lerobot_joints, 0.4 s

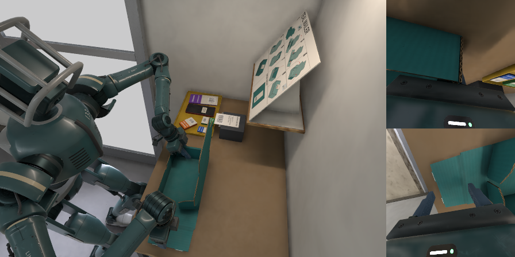R joints 74 48 -70 110 -96 98 -117, 435 -190 851, 1 5 -100, 6 100 5, 80. L joints 99 47 -113 127 -126 69 -93, 448 157 821, 51 -4 -86, 6 100 -1, 10. Torso joints 282. Base. Camera 565 -461 1637, -10 69 -72, 99 15 0
{"right_j1.pos": 74.4, "right_j2.pos": 47.5, "right_j3.pos": -70.3, "right_j4.pos": 109.6, "right_j5.pos": -96.4, "right_j6.pos": 98.0, "right_j7.pos": -116.7, "right_grip.pos": 73, "left_j1.pos": 99.3, "left_j2.pos": 47.2, "left_j3.pos": -112.6, "left_j4.pos": 127.4, "left_j5.pos": -126.3, "left_j6.pos": 68.7, "left_j7.pos": -93.2, "left_grip.pos": 9, "t1.pos": 281.8, "forward.pos": 0.0, "left.pos": 0.0, "turn_left.pos": 0.0}

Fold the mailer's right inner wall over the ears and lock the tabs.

{"right_j1.pos": 70.8, "right_j2.pos": 46.8, "right_j3.pos": -72.5, "right_j4.pos": 107.4, "right_j5.pos": -100.1, "right_j6.pos": 94.3, "right_j7.pos": -118.4, "right_grip.pos": 73, "left_j1.pos": 97.5, "left_j2.pos": 47.1, "left_j3.pos": -114.0, "left_j4.pos": 127.7, "left_j5.pos": -130.7, "left_j6.pos": 68.3, "left_j7.pos": -91.1, "left_grip.pos": 8, "t1.pos": 280.8, "forward.pos": 0.0, "left.pos": 0.0, "turn_left.pos": 0.0}
